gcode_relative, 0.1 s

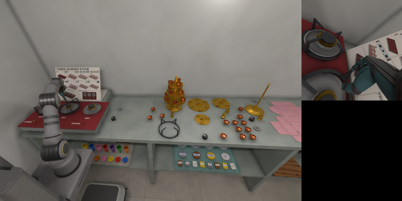R 554 275 1017, -5 -6 -100, 72 69 -8, 24, tips 12 14 104, 13 64 105, 6 38 53. Base. Camera -295 -563 1678, 78 9 -61, 8 -100 -4

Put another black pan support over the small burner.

G91 G1 X-0.1 Y-0.1 Z-1.9 A0.0 B0.0 C0.0 S9.5
